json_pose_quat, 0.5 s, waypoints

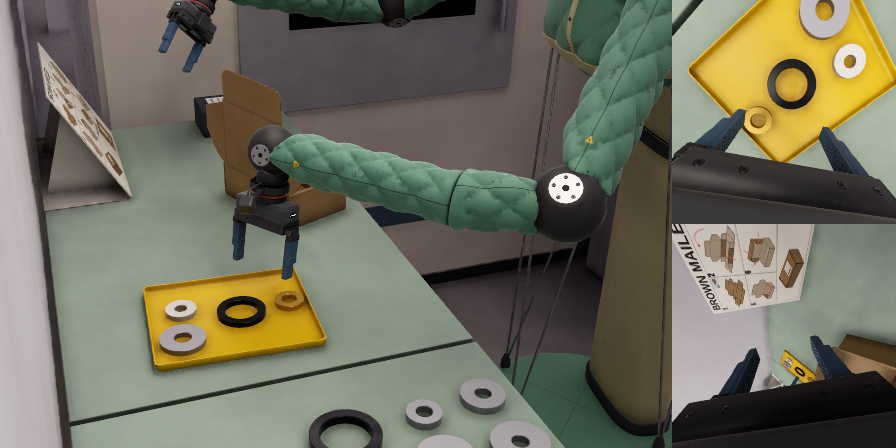R 957 -336 282, 45 57 -69, -61 -37 -70, 71. L 824 289 87, 13 12 -98, 70 -71 0, 103. Base. Camera 928 1638 875, -15 -87 -47, -99 17 1
{"right": {"position": [0.957, -0.336, 0.282], "rotation": [0.388, -0.823, 0.407, -0.080], "gripper": 0.071}, "left": {"position": [0.824, 0.289, 0.087], "rotation": [0.031, -0.921, -0.379, -0.082], "gripper": 0.103}, "base": [0.000, 0.000, 0.000]}

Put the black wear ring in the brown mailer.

{"right": {"position": [0.957, -0.335, 0.281], "rotation": [0.389, -0.823, 0.406, -0.082]}, "left": {"position": [0.868, 0.321, 0.072], "rotation": [0.031, -0.920, -0.381, -0.085]}, "base": [0.000, 0.000, 0.001]}
